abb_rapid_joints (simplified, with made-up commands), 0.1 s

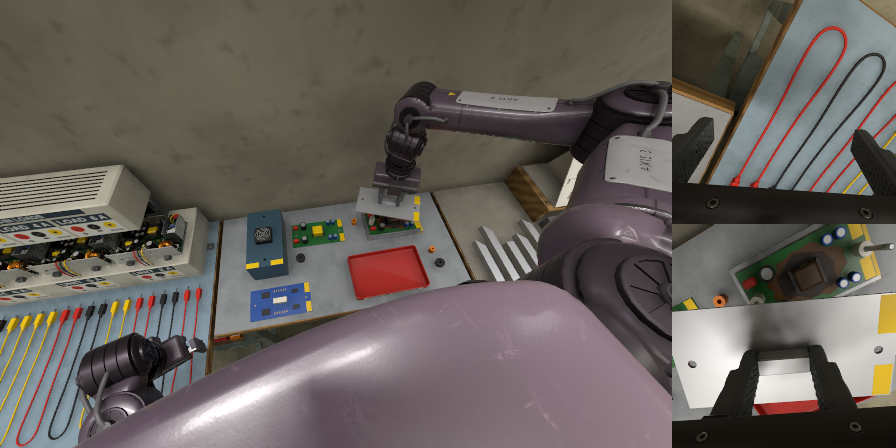R joints 88 64 -103 101 -76 -4 -19, 451 -337 189, 0 -1 -100, -58 -82 0, 39. L joints -40 11 2 137 12 -92 5, 278 289 132, 10 16 -98, -18 97 13, 110. Torso joints 871. Base. Camera 116 -29 747, 49 -21 -85, -39 -92 0
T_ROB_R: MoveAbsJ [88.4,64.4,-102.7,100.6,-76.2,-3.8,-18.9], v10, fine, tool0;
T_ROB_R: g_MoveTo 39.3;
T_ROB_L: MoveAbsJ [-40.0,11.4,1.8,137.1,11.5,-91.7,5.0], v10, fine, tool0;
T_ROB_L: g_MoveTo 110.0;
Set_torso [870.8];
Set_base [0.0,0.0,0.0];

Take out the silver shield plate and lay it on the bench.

T_ROB_R: MoveAbsJ [86.6,61.0,-103.3,105.5,-74.6,-6.2,0.2], v300, fine, tool0;
T_ROB_R: g_MoveTo 30.8;
T_ROB_L: MoveAbsJ [-40.0,11.4,1.7,137.2,11.5,-91.8,5.1], v10, fine, tool0;
Set_torso [869.9];
